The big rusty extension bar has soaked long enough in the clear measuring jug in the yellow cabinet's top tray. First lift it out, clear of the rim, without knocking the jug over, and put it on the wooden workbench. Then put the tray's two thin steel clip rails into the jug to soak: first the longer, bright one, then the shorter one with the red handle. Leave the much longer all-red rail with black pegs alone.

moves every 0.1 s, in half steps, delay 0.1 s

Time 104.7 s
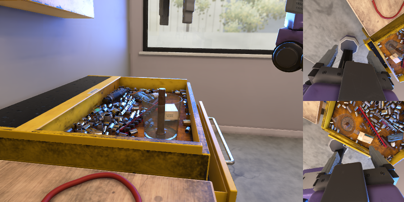C517 R521485405500600500445500583094e605435395 L552489301500600500445500583094e634454298

hold
R499504498498498501500
R497508495498494501492
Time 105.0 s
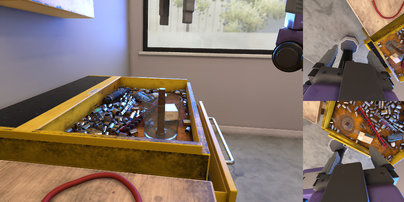C517 R521485405500600500445500583094e605435395 L552489301500600500445500583094e634454298

R495522489495486503500
R491536482492478505493e501500497
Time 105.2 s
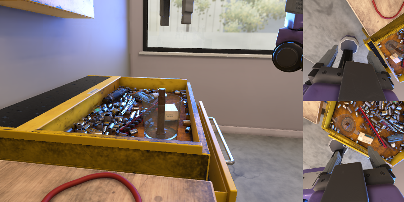C517 R521486404500600499444500583086e605435395 L552489301500600500445500583094e634454298

R485552474488468508500e501500497
R484562468485460510492e496502493
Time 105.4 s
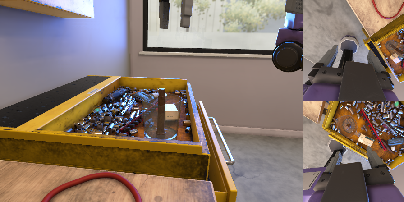C517 R520489403498600497439501579079e605435395 L552489301500600500445500583094e634454298

R480570463483456511500e490506485
R480574463483454514493e487508480
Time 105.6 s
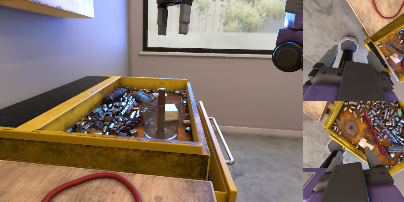C517 R519494400496600493430503571071e604435395 L552489301500600500445500583094e634454298

R479574461483454514500e482506488
R479572461483454514492e478508488
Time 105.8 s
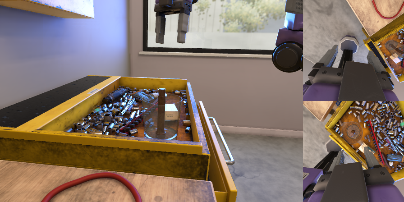C517 R517500397494599487422504562064e603435393 L552489301500600500445500583094e634454298

R480572463482454512500e472508497
R480574463482454512493e467508505
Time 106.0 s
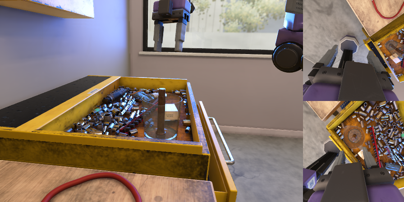C517 R516506394493598482414503551056e602436393 L552489301500600500445500583094e634454298

R483570463482456512500e466508510
R484564465484458513500e464508504
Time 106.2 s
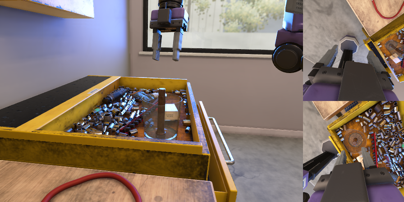C517 R514512391493597476408503540049e599437392 L552489301500600500445500583094e634454298

R488552474488466510500e470510498
R491538479491476508500e476508499
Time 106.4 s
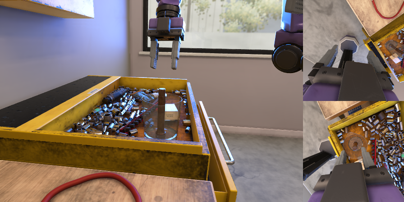C517 R513517388493595471404502529049e596437393 L552489301500600500445500583094e634454298

R494522487493486504500e485506503
hold
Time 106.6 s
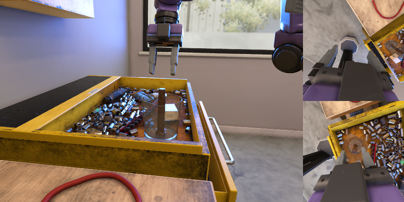C517 R512520387493594468403500522049e594438393 L552489301500600500445500583094e634454298

hold
R500500500
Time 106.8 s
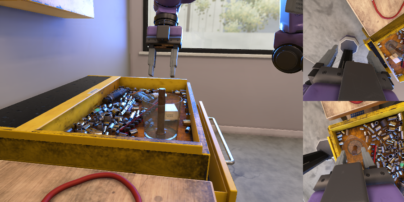C517 R512521386493594467402500521049e593438393 L552489301500600500445500583094e634454298

hold
hold
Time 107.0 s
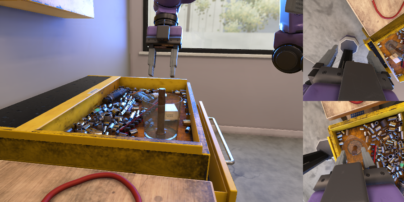C517 R512521386493594466402500520049e593438393 L552489301500600500445500583094e634454298

R500510500
R501522502
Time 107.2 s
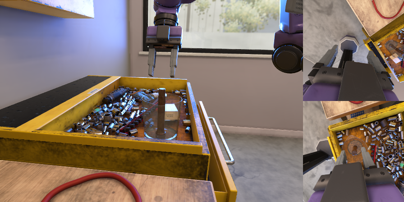C517 R512521386493594466402500521049e593438393 L552489301500600500445500583094e634454298

R503544501
R503564501
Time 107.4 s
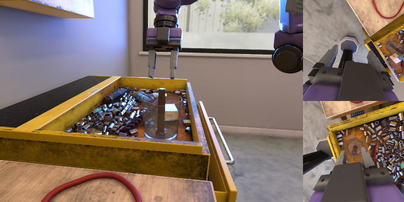C517 R512522386493594466402500521049e592439393 L552489301500600500445500583094e634454298

R502576499
R502578499e467516493
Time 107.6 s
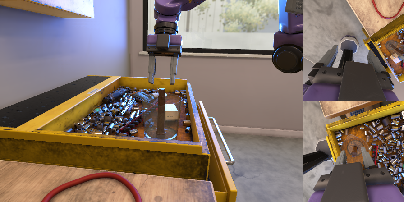C517 R512528386493594466402500521049e591439393 L552489301500600500445500583094e634454298

R502564499e471514492
R500546500e478510493
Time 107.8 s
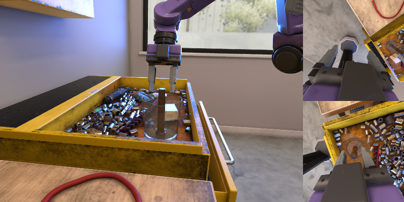C517 R512534386493594466402500521049e588440393 L552489301500600500445500583094e634454298

R501526502
hold
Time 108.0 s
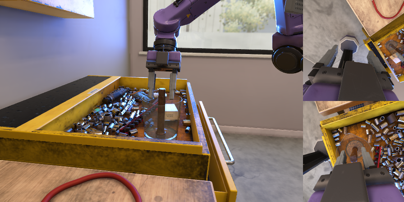C517 R512538386493594466402500521049e586441392 L552489301500600500445500583094e634454298

hold
R500500500500500500460
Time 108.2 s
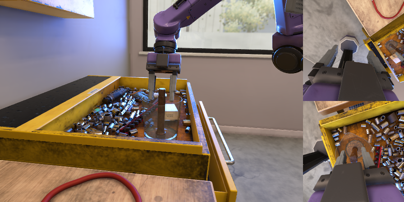C517 R512539386493594466402500520049e585442392 L552489301500600500445500583094e634454298

R500498500500500500460
R500498500500500500462
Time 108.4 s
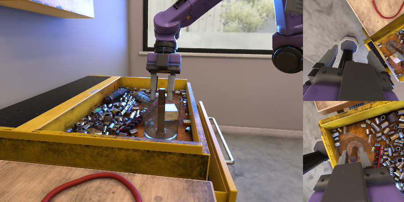C517 R512539386493594466402500521023e585442392 L552489301500600500445500583094e634454298

hold
hold
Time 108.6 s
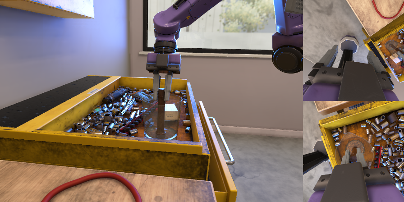C517 R512539386493594466402500520021e585442392 L552489301500600500445500583094e634454298

hold
hold
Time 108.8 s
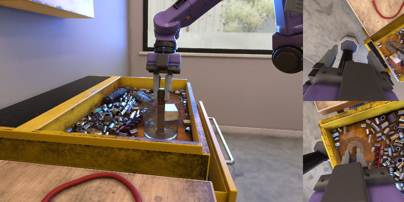C517 R512539386493594466402500521021e585442392 L552489301500600500445500583094e634454298

hold
R502498499
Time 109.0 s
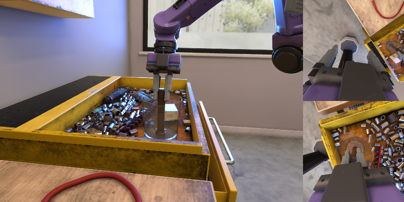C517 R512539386493594466402500521021e585442392 L552489301500600500445500583094e634454298

hold
hold
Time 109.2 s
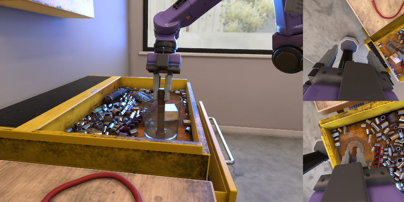C517 R512539386493594466402500521021e585442392 L552489301500600500445500583094e634454298

R500484500
R500468500
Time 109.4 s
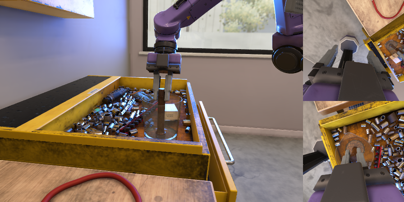C517 R512539386493594467402500521021e586442392 L552489301500600500445500583094e634454298

R500436500
R502406499e542482502
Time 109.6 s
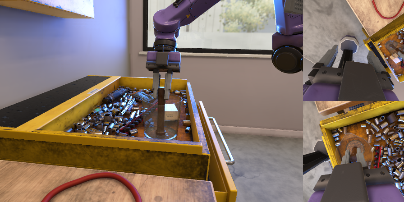C517 R512537386493594466402501521021e586441392 L552489301500600500445500583094e634454298

R503374501e551478505
R502354499e553478508
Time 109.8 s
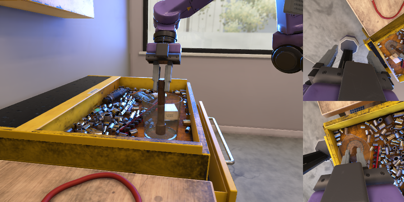C517 R512529386494594466402501521021e589440393 L552489301500600500445500583094e634454298

R501348497e549480509
R500352493e540488495
